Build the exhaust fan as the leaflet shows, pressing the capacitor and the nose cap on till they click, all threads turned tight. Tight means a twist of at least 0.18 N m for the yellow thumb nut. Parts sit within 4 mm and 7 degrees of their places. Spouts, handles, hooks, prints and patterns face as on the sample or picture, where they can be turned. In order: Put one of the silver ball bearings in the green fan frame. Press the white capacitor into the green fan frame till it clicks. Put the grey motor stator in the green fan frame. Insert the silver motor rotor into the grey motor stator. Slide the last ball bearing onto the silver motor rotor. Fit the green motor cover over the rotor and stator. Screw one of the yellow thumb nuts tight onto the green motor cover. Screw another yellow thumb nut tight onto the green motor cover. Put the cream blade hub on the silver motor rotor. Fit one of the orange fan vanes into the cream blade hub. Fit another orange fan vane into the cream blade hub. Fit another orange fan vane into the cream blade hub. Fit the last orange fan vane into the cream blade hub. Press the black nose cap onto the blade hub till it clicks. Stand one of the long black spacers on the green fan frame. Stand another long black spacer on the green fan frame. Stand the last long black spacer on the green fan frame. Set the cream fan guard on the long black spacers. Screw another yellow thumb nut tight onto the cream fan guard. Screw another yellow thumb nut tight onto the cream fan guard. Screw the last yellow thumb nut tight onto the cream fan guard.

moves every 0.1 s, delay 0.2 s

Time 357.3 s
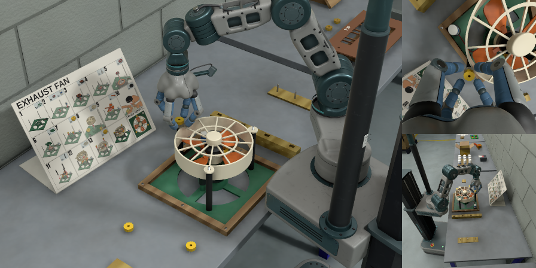C538 R484762601500600500468500405038t500472658i528500658m500529658r472500657e553676602

R500500500500440500500e501504501
R500500499500440500500t500503500i497500500m500496500r503500501
R501500500500440500500t500504499i495500498m500495498r504500499
R500500500500444501500t500505500i495500500m500495500r503500500
R499500500500464501500t500505500i495500500m500490500r510500500
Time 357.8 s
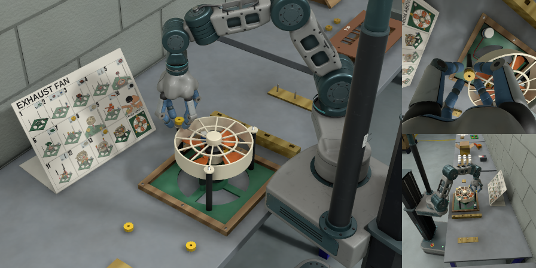C538 R484762601500600500570499428037t500472658i528500658m500528658r472500657e553677602

R500499500500490500500t500504501m500492501
R500500500500522500500t500505500i496500500m500496500r504500500
R500500500500547500500t500505500i495500500m500501500
R500500501500559500500i495500500
R500500500500561500500t500504498i496500498m500492497r507500498
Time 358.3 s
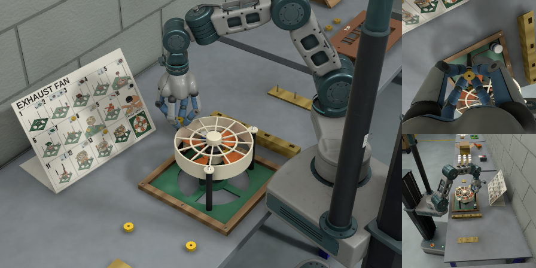C538 R483762600500600500592500462022t500479658i521500657m500520658r480500658e553676602

R500500500500561500500t500507496i491500495m500484494r513500495e500504501
R500500500500560499500t500510494i486500492m500480491r518500492
R501500500500560500500i485500492m500482491r516500492
R500500500500560500500
R500499500500560500500
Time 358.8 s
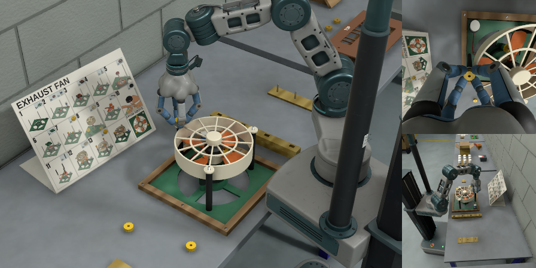C538 R483762601500600500509500400018t500482657i519500657m500519658r482500657e553677602

R500500500500560500500
R500500500500561500500
R500499500500561500500
R500500500500560500500e500504501
R500500500500560500500
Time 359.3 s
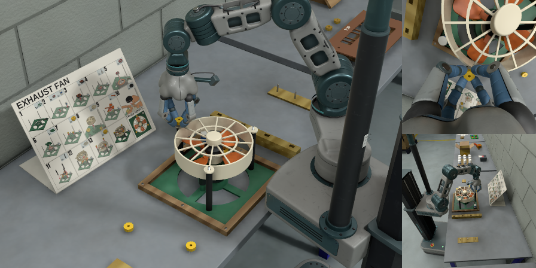C538 R484762601500600500415500448018t500482657i519500657m500519658r482500657e553676602

R500499500499560500500
R499500500499560500500
R499500500500560500500
R499500500500561500500
R499500500500561500500
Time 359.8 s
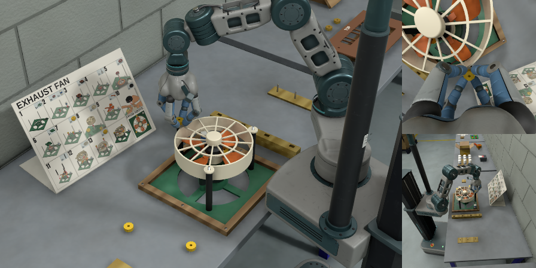C538 R484762601500600500415500552018t500482657i519500657m500519658r482500657e553676602

R499499500500560500500
R499500500500560500500
R499500500500560501500e502503501
R500499500500560501500
R500499500500561501500
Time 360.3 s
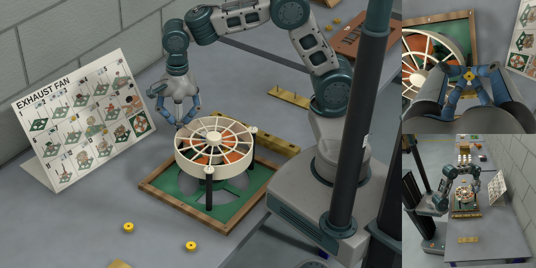C538 R484762601501600500508500600018t500482657i519500657m500519658r482500657e552676602

R499500501500561500500
R500500501500556500500
R500500501500536500500t500509496i486501493m499483492r515501493
R500500501500514500500
Ri486501493m499483492r515501493
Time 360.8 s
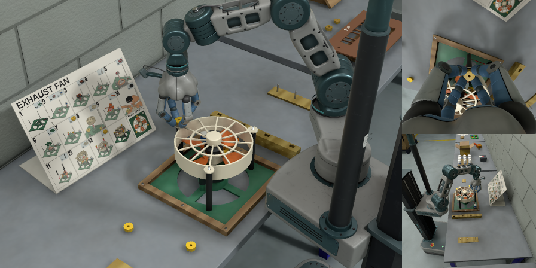C538 R483762600500600500594500533018t500482657i519500657m500519658r482500657e552676602

Ri486501493m499483491r515501492
Rt500507497i490501495m499487494r512501494
Rt500502499i496500498m500496498r504500498
R500500501500495500500t500499500i501500500m500501500r499500500
R500500500500475500500t500497500i503500500m500503500r497500500
R500500500500453500500t500495500i505500500m500505500r495500500
R500500500500442500500t500491500i509500500m500510499r491500499
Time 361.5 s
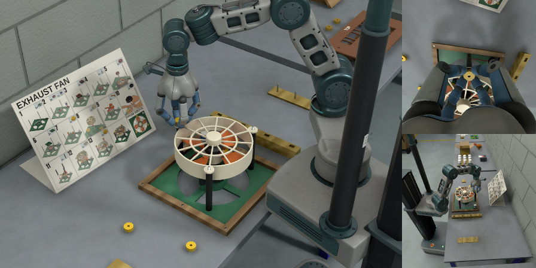C538 R483762601500600500595500530020t500480657i520500657m500520658r481500658e552676602

R500500500500440500500t500493500i506500500m500508499r491500499e501502500
R500500500500440500500t500496500m500504499r495500500
R501500500500440500500m500501500
R500500500500440500500
R500500500500440500500r501500500
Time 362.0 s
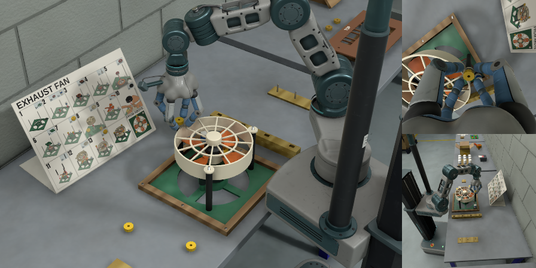C538 R484762601500600500528500596038t500472657i528500657m500529657r471500657e552676602

R500500500500440500500
R500500500500440500500e501504501
R500500500500440500500
R501500500500440500500
R500500500500439500500
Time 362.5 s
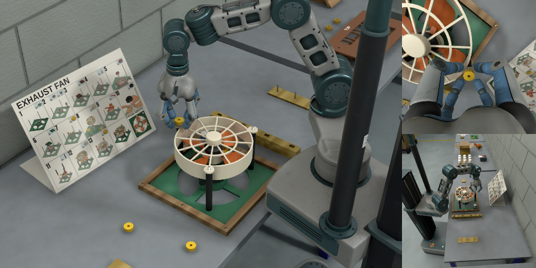C538 R483762601500600500427500568038t500471657i528500657m500529657r471500657e553676602

R500500500500439500500
R500499500500440500500
R499499500500440500500
R500500500500440500500
R500500500500440500500
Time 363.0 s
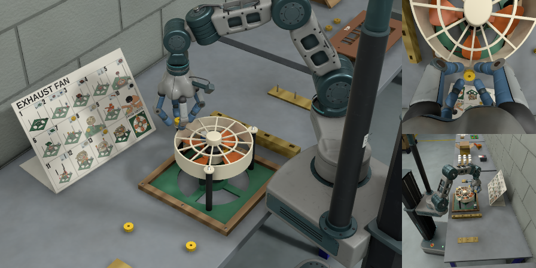C538 R484762601500600500406500465038t500471657i528500657m500529657r471500657e553676602

R500500500501440500500e499502499
R500500499501440500500
R501500499500440500500
R500500500500440500500
R500500501500440500500
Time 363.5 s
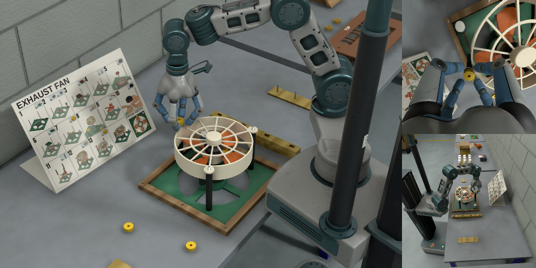C538 R483762601500600500489500401038t500471657i528500657m500529657r471500657e553676602

R500500500500440500500t500503500i497500500m500496500r503500500e501504501
R500500500500440500500t500503499i496500499m500495499r505500499
R501500500500444501500t500504500i496500500m500496500r504500500
R500500500500464501500t500506500i495500500m500495500r505500500
R500500500500490500500t500503499i496500498m500495498r504500498
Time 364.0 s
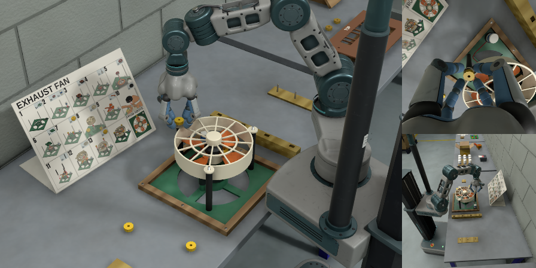C538 R484762601500600500589500454033t500474657i525500657m500526657r475500657e553677602

R500500500500522500500t500503500i497500500m500496500r503500500
R500500500500547500500t500504501i497500501m500496501r503500501
R500500500500559500500t500503501i499500502
R500500500500560500500i497500501m500501500r504500501
R500500500500560500500t500503498i497500498m500496498r504500498
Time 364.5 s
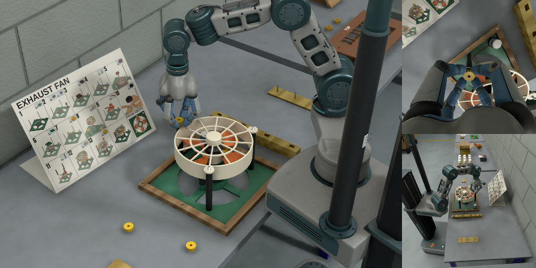C538 R484762601500600500583500444023t500479657i521500657m500521657r479500657e553676602

R500500500500561499500t500507496i491500495m500489494r509500495e500504501
R500500500500561499500t500510495i486500492m500484492r514500492
R500500500500560500500t500510495
R500500500500560500500
R500499500500560500500
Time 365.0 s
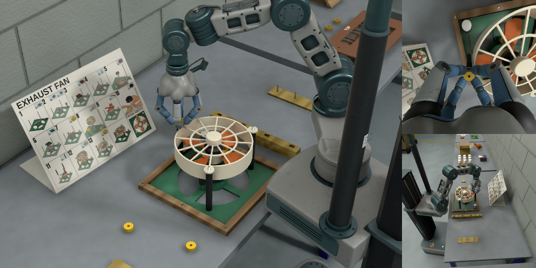C538 R483762601500600500476500403019t500481657i519500656m500519657r481500657e553677602

R500499500500560500500t500509496
R500499500500560500500
R500499500500561500500
R500499500500561500500
R500499500500560500500e501503501
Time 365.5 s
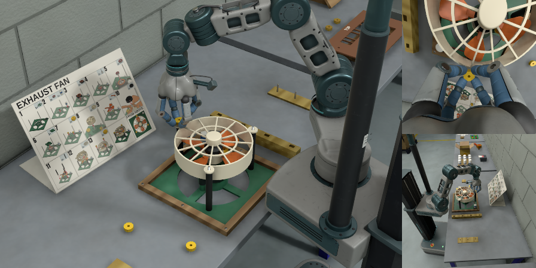C538 R484762601500600500403500478019t500481657i519500656m500519657r481500657e552676602

R500499500500560500500
R500499500500560500500
R500500500500560500500
R500499500500560501500
R500499500500561501500
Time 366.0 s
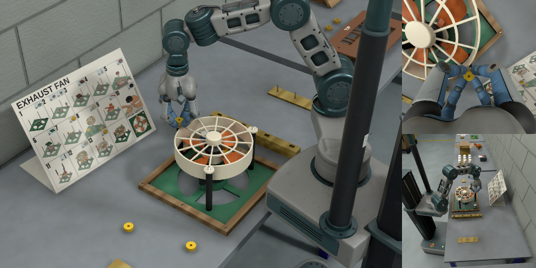C538 R483762601501600500436500577019t500481657i519500656m500519657r481500657e552676602

R500499500500561500500
R500499500500560500500e499501500
R500499500500560500500
R500499500500560500500
R500499500500560500500
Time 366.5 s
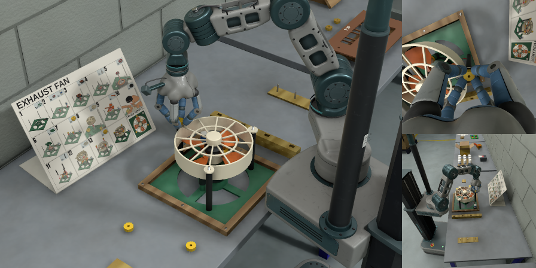C538 R483762601500600500530500595019t500481657i519500656m500519657r481500657e552676602

R500499500500556500500e503502501
R500499500500536500500
R500499500500514500500
hold
hold
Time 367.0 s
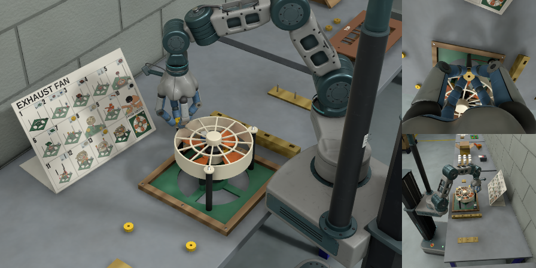C538 R484762601500600500595500530019t500481657i519500656m500519657r481500657e552676602

Rt500507497i490500495m500489495r510500495
R500499500500495500500t500502499i497500498m500496498r504500498
R500499500500475500500t500499500i501500500m500501500r499500500
R500499500500454500500t500497500i503500500m500503500r497500500
R500500500500443500500t500495500i505500500m500505500r495500500
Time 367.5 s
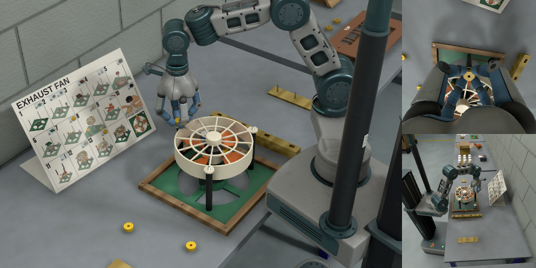C538 R483762601500600500591500542021t500480657i520500656m500520657r480500657e552676602

R500500500500440500500t500492500i508500500m500508500r492500500
R500500501500439500500m500506500
R501500501500440500500i504500501
R501500500500440500500
R500500499500440500500e501503500
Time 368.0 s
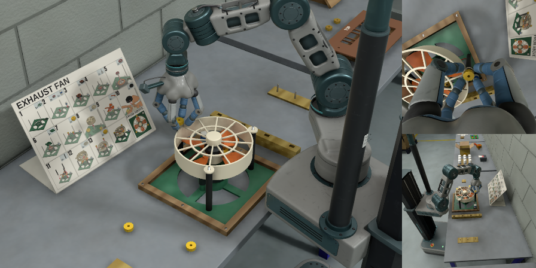C538 R483762601500600500517500599036t500472657i528500657m500528657r472500657e552676602

R499500500500440500500
R500500500500440500500
R500500500500439500500
R500500500500440500500
R500500500500440500500
